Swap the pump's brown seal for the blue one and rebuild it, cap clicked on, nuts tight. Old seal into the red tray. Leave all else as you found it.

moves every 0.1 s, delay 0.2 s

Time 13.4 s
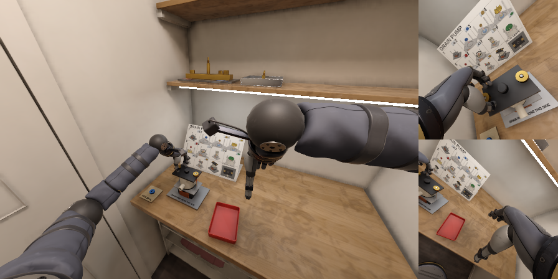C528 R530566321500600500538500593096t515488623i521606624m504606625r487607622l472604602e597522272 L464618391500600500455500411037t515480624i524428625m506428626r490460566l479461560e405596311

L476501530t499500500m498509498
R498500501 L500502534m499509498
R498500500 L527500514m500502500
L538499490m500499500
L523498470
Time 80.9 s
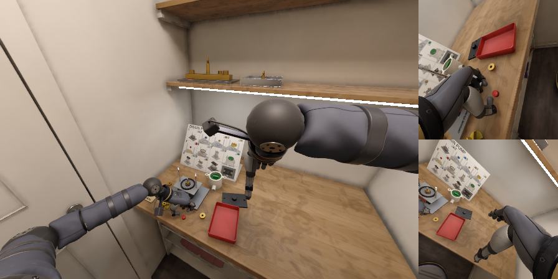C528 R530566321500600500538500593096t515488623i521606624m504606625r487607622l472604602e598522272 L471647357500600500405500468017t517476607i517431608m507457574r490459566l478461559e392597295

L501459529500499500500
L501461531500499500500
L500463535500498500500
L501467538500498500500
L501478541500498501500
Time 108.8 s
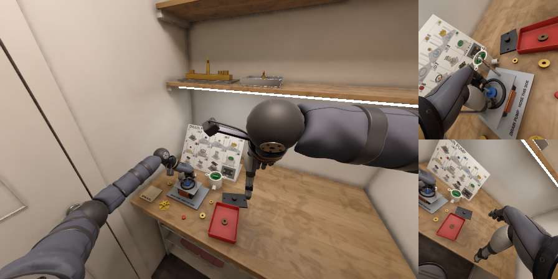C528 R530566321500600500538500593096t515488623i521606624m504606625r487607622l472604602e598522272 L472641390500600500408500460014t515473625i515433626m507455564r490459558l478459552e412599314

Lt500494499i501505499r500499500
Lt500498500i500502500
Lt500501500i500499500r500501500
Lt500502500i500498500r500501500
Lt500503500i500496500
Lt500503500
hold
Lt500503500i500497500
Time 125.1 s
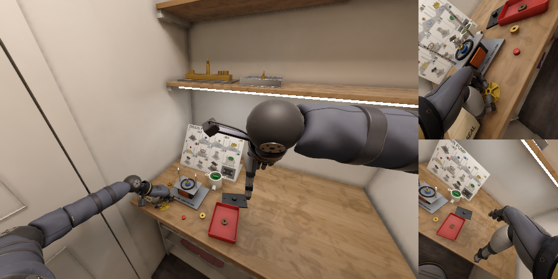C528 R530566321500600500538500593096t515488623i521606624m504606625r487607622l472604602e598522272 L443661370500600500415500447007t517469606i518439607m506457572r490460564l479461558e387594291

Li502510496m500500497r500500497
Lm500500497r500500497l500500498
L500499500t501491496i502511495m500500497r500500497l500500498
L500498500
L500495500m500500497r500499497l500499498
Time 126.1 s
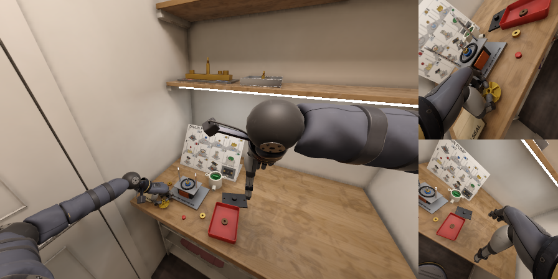C528 R530566321500600500538500593096t515488623i521606624m504606625r487607622l472604602e598522272 L444650370500600500415500447006t518469607i518439608m506456563r490459557l478459551e385588292

L513448508500497500500i501506497m500499500
L521451514500496500500t500495497
L528458519499494500500
L537472525499493500500
L542485529500492500500
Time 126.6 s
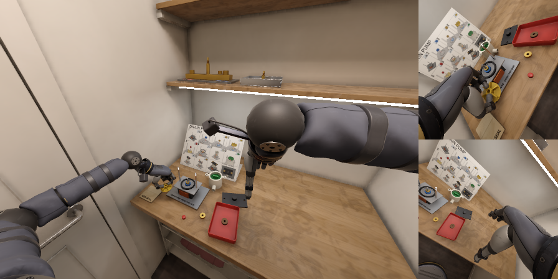C528 R530566321500600500538500593096t515488623i521606624m504606625r487607622l472604602e598522272 L452627376500600500419500442007t518469607i518439609m506455563r490457556l478458551e388585299

L542499528500492500500
L536508524501492500500t501494496i502507496
L524513516501495500500t501493496i502508496
L513512508t501492496i502509495
L504507502501499500500i501510495
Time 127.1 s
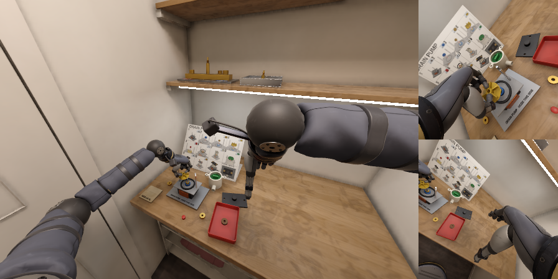C528 R530566321500600500538500593096t515488623i521606624m504606625r487607622l472604602e598522272 L471627389500600500427500432007t518469607i519439609m506455563r490457556l478458551e405594312

L501503500
Lt500491495
hold
L500501500
L500506501
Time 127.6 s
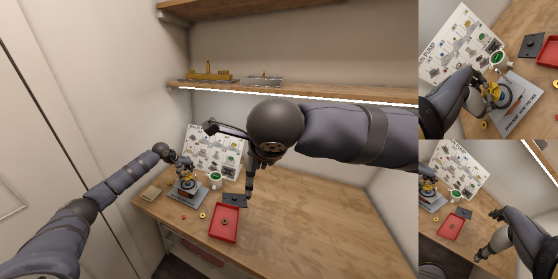C528 R530566321500600500538500593096t515488623i521606624m504606625r487607622l472604602e598522272 L472628390500600500427500431007t518469607i518439609m506455563r490457556l478458551e407595312

L499511502
L500513501
L500512500
L500512500
L500513500
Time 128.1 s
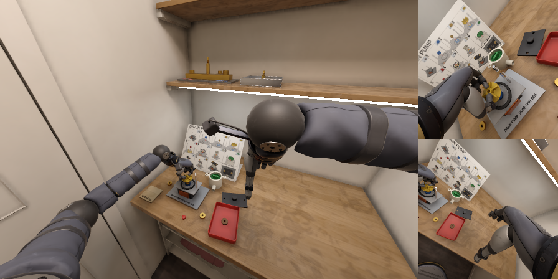C528 R530566321500600500538500593096t515488623i521606624m504606625r487607622l472604602e598522272 L472633390500600500427500431007t518469607i518439609m506455563r490457556l478458551e407596312

L500512500
L500509500
L500505500
hold
hold
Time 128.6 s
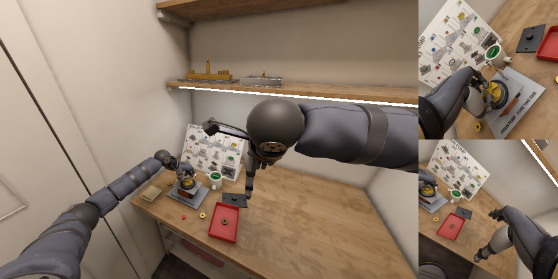C528 R530566321500600500538500593096t515488623i521606624m504606625r487607622l472604602e598522272 L472638390500600501427500431007t518469607i518439609m506455563r490457556l478458551e408598311

hold
Lt500495498i501506498
Lt500500501i500501500
Lt500502500i500498500
Lt500503500i500497500
Lt500504500i500496500
Lt499506500i499493499m500501503r500501502l500501501
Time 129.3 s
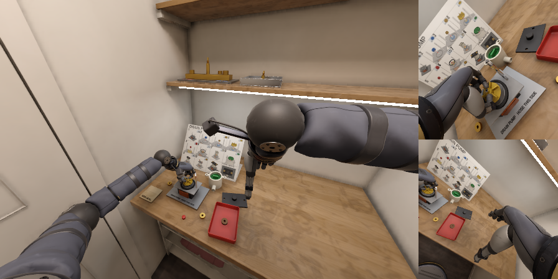C528 R530566321500600500538500593096t515488623i521606624m504606625r487607622l472604602e598522272 L472638390500600500427500431009t518471607i518438609m506455563r490457556l478458551e408598311

Lt499503499i499495499m500501506r500503503l501503503
Lm500502507r500502506l500501504
Lt500499500m500500506r500501504l500501503
Lm500500505
L500492500r500500502l500500503
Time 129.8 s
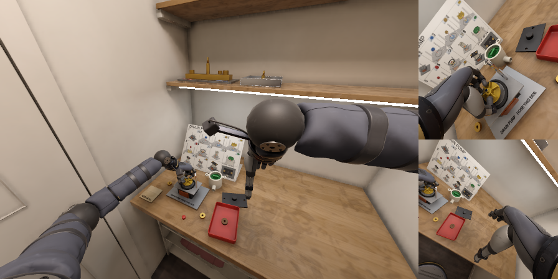C528 R530566321500600500538500593096t515488623i521606624m504606625r487607622l472604602e598522272 L472638390500600500427500431016t517475606i517431608m506457571r490460561l478460555e408598311

L500479500
L499467493500502500500r500500502l500499503
L499460481500506500500i500501500r500500502l501500502
L499470467500511500500r500500502
L499491454499516500500r500500502
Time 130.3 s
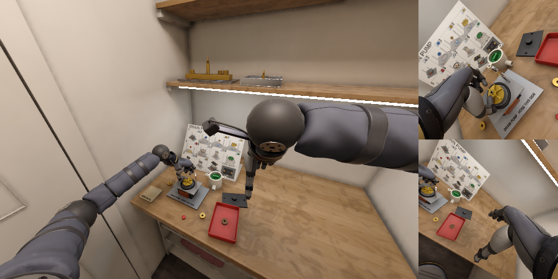C528 R530566321500600500538500593096t515488623i521606624m504606625r487607622l472604602e598522272 L472626387500600500425500434016t517474607i517431608m506456574r490460564l478460559e405594311

L498512448499518500500l500501501
L498527450499517500500e473493475
L499537457499515500500
L500545464499512499500
L500548472499509499500
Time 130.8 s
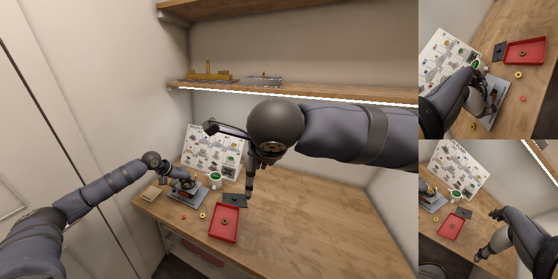C528 R530566321500600500538500593096t515488623i521606624m504606625r487607622l472604602e598522272 L471633363499600500409500458015t517474607i517432608m506456574r490460566l479461560e392591300

L500547481500507500500
L500539489500504500500
L500528495
L500515499
L500506500
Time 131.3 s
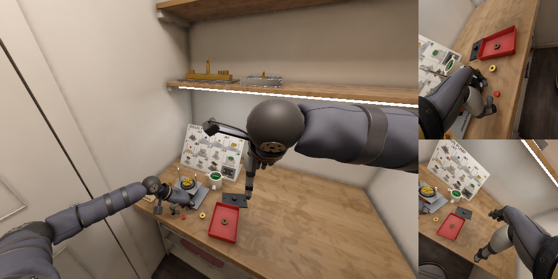C528 R530566321500600500538500593096t515488623i521606624m504606625r487607622l472604602e598522272 L471654354500600500405500468015t517474607i517432608m506456574r490460566l478461560e391596294

hold
hold
hold
L500507500
L500514500
L500517499
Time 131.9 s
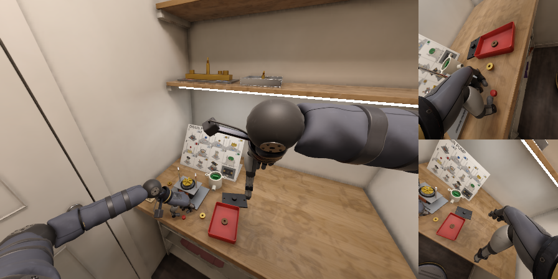C528 R530566321500600500538500593096t515488623i521606624m504606625r487607622l472604602e598522272 L471656354500600500405500468015t517474607i517432608m506456574r490460566l478461560e391597294

L500515499
L500509499
L500503500
hold
hold
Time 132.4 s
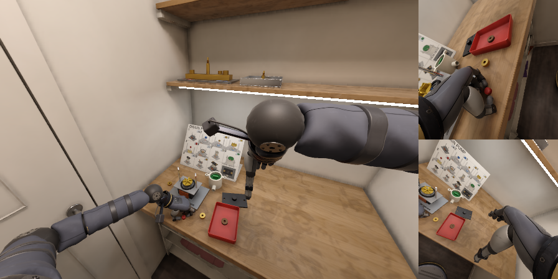C528 R530566321500600500538500593096t515488623i521606624m504606625r487607622l472604602e598522272 L471663354500600500405500468015t517474607i517432608m506456574r490460566l478461560e392600294

Lt500495500i500505500
hold
Li500505500
Lt500498500i500505500
Li500505500
Li500502500
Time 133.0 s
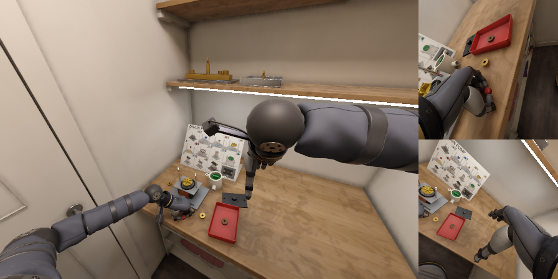C528 R530566321500600500538500593096t515488623i521606624m504606625r487607622l472604602e598522272 L471663354500600500405500468007t517469607i518438608m506456574r490460566l478461560e392600294

Lt500500499i500501499r500500499l500500499
Lt501498498i501502498m500500497r500500497l501500497
hold
Lt500496499i500504499m500500497r500500497l501499497
Li500504499m500500497r500500497l501500497
Lm500500497l500500498
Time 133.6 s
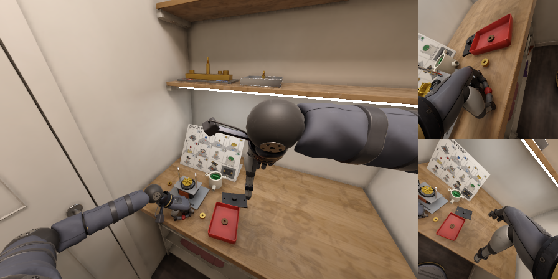C528 R530566321500600500538500593096t515488623i521606624m504606625r487607622l472604602e598522272 L471663354500600500405500468006t518468606i518440607m506456571r491460563l479461557e392600293

L500499500m500500497r500500497l500500498
L500497500i501504498m500500497l500499498
L500492500
L500486500m500499498r499499499l500499499
L500476501
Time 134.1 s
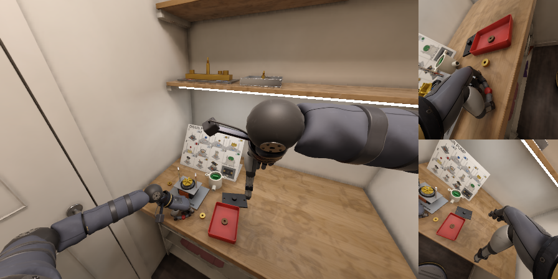C528 R530566321500600500538500593096t515488623i521606624m504606625r487607622l472604602e598522272 L471661353500600500405500468005t518468607i518440608m506456566r491460559l479460553e392599294

L500463503500499500500
L500454508500498500500r500499499l500499499
L500451513500496500500
L501452519499493500500
L501455525499491500500
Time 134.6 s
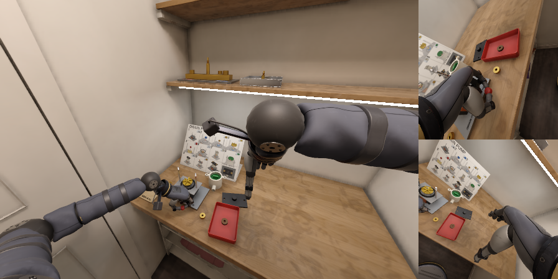C528 R530566321500600500538500593096t515488623i521606624m504606625r487607622l472604602e598522272 L471642357500600500406500465006t518468607i518440608m506455565r490458558l478459552e390592297

L501459532500489500500
L501464537500488500500
L502472542500486500500
L502482547500484501500
L501497544500485501500
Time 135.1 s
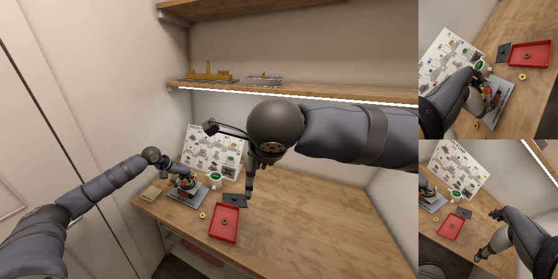C528 R530566321500600500538500593096t515488623i521606624m504606625r487607622l472604602e598522272 L472622374500600499416500446006t518468607i518440608m506455565r490458558l478459552e397591307

L501514535501488500500
L500522522501492500500
L500520509501496500500
L499513502
hold
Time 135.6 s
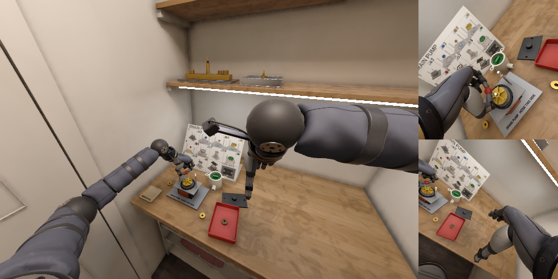C528 R530566321500600500538500593096t515488623i521606624m504606625r487607622l472604602e598522272 L472626390500600499427500431006t518468607i518440608m506455565r490458558l478459552e407594313

hold
hold
hold
L500505500
L501510500
L501514500
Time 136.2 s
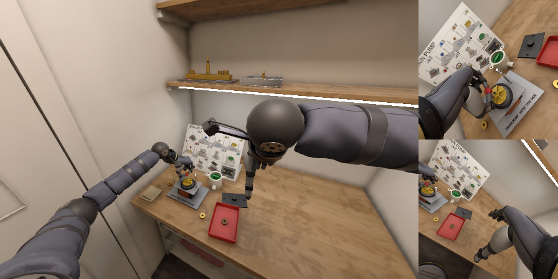C528 R530566321500600500538500593096t515488623i521606624m504606625r487607622l472604602e598522272 L472628390500600500427500431006t518468607i518440608m506455565r490458558l478459552e407595312

L500514500
L500513500
L500511500
L500507500
L500504500
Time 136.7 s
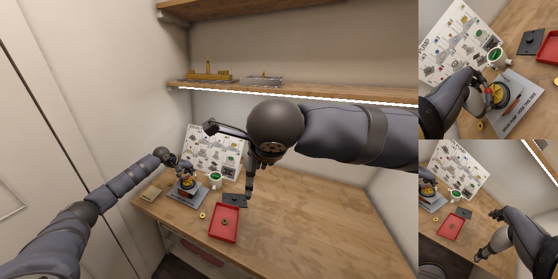C528 R530566321500600500538500593096t515488623i521606624m504606625r487607622l472604602e598522272 L472635390500600500427500431006t518468607i518440608m506455565r490458558l478459552e407597311

L500502500
hold
hold
Lt500498499i500504499r500499500
Lt500499500i500501500r500499500
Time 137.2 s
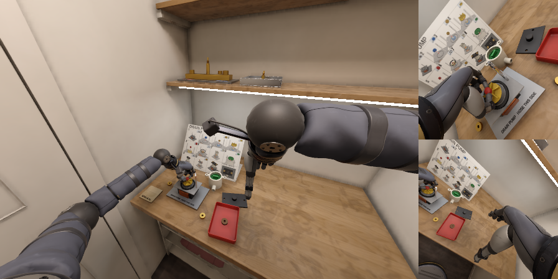C528 R530566321500600500538500593096t515488623i521606624m504606625r487607622l472604602e598522272 L472637390500600500427500431006t518468606i518440608m506455565r490458558l478459552e407598311

Lt500501500i500499500r500501500
Lt500502500i500498500r500501500
Lt500504500i500497500
Lt500505500i500496500
Li499495500m500501504r500500503l500500502
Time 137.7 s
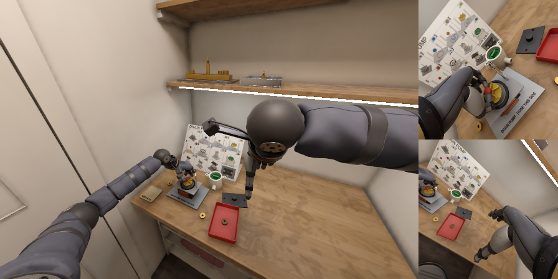C528 R530566321500600500538500593096t515488623i521606624m504606625r487607622l472604602e598522272 L472637390500600500427500431008t518470607i518438608m506455565r490459558l478459552e407598311

Lm500500506r500500504l500502505
Lm500500506r500501503
Lm500500505r500500502l500500503
L500499500r500500502l500500502
L500498500r500500502
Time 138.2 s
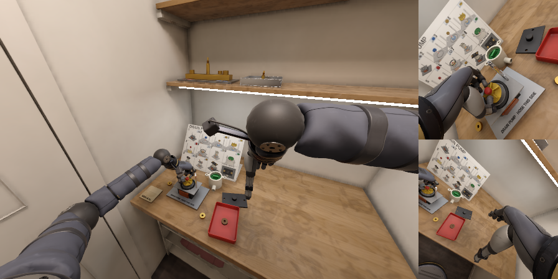C528 R530566321500600500538500593096t515488623i521606624m504606625r487607622l472604602e598522272 L472637390500600500427500431015t518474607i517432608m506456571r490459561l478460557e407598311

L500497500m500500501r500500502
L500492499r500500502l501500501
L499488498r500500502
L496487496
L493490493l500501501
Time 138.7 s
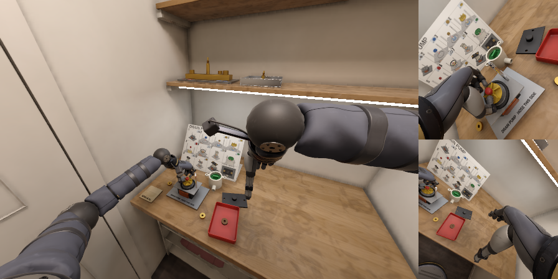C528 R530566321500600500538500593096t515488623i521606624m504606625r487607622l472604602e598522272 L472634390500600500427500431015t518474607i517432608m506456574r490459565l478460559e407597311

L491496491
L492502492
L495507495
L497510499
L498512500
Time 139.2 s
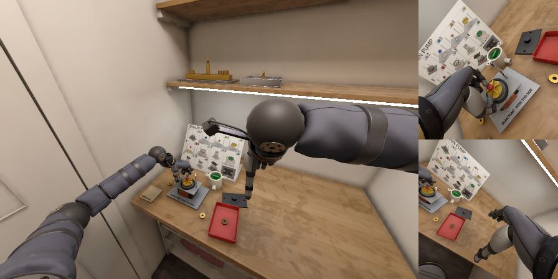C528 R530566321500600500538500593096t515488623i521606624m504606625r487607622l472604602e598522272 L469632387500600500427500431015t518474607i517432608m506456574r490459566l479461560e402595309

L498513500
L498512500
L498512500
L498512500i500499502
Li499498503
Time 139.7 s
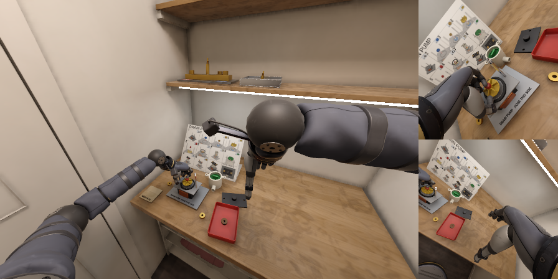C528 R530566321500600500538500593096t515488623i521606624m504606625r487607622l472604602e598523273 L468635387501600501427502431015t518474607i517433606m506456574r490459566l479461560e402596309

L498512499l500499500
L497511499i499497504
L497505499
L498498500i499497505
L500494502l500501500
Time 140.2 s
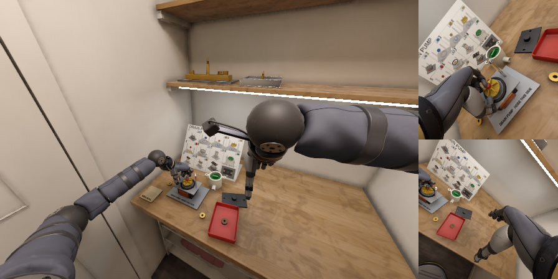C528 R530566321500600500538500593096t515488623i521606624m504606625r487607622l472604602e598522273 L468634387501600501427502431015t518474607i517432606m506456574r490459566l479460560e402596308

L502491504
L506494507
L510500509i500501498
L509507507i501502498
L505511504
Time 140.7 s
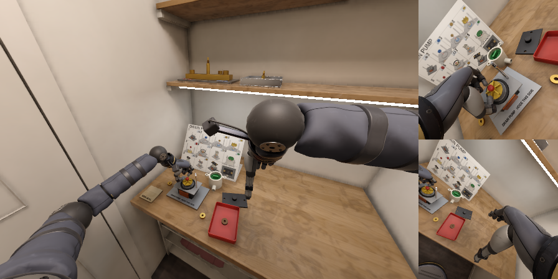C528 R530566321500600500538500593096t515488623i521606624m504606625r487607622l472604602e598522272 L471632389500600500427500431016t518474607i517430610m506456574r490459566l479461560e406596311

L501511501i500501499
L499508500
L500504499
hold
hold
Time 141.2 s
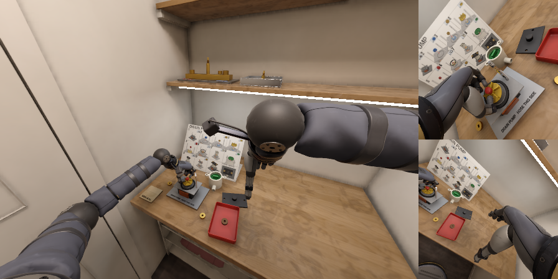C528 R530566321500600500538500593096t515488623i521606624m504606625r487607622l472604602e598522272 L472636390500600500427500431015t518474607i517432608m506456574r490459566l479461560e408598311

L500500500
Lt500496500i501504500
Li501505500
Lt500496500i501505500
L500500500i500505500
Lt500498500i500505500
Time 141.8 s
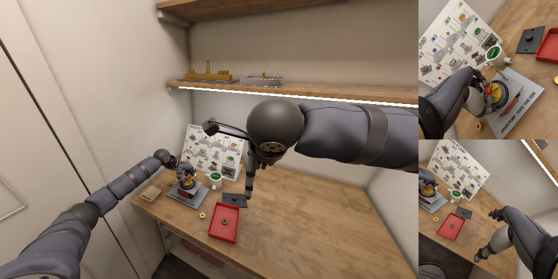C528 R530566321500600500538500593096t515488623i521606624m504606625r487607622l472604602e598522272 L472637390500600500427500431010t518471607i518436608m506456574r490459566l479461560e407598311

Lt500498500i500500499
Lt500497500
Lt500499499i500504499
Lt500497497i501508497m500500498r500500498l500500498
Lt501493496i502511496m500500497r500500497
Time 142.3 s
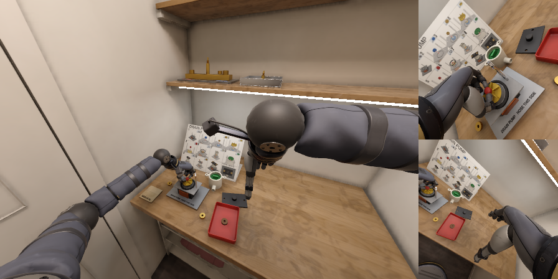C528 R530566321500600500538500593096t515488623i521606624m504606625r487607622l472604602e598522272 L472637390500600500427500431006t517468607i518438608m506456574r490459566l479461560e407598311

Li502510495m500500497l501500497
L499499499t501492497i502510495m500500497r500500497
L499497499m500500497r500500497l501499497
L500496499m500500497
L500495499m500500497r500500497l500500498
